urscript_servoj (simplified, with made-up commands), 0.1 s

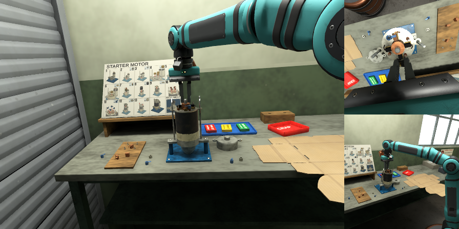R joints -2 10 80 0 90 28, 760 21 218, 0 0 -100, 44 90 0, 14. Camera 61 352 385, 90 -35 -28, -38 -92 -8
servoj([-0.0290, 0.1724, 1.3947, 0.0021, 1.5670, 0.4877])
rq_move(221)

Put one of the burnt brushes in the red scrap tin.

servoj([-0.0294, 0.1715, 1.3999, 0.0020, 1.5626, 0.4879])
